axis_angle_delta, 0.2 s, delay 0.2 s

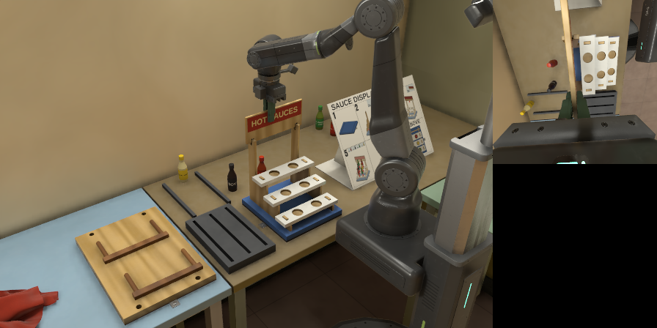R 478 143 1143, 0 0 -100, -100 0 0, 7. Base. Camera -660 986 1844, 71 -47 -53, -56 -83 -3

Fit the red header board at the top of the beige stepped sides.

position: 0.0 0.0 -1.0; rotation: -0.89 0.44 0.08 0.3; gripper: 0.0
base: 0.0 0.0 0.0
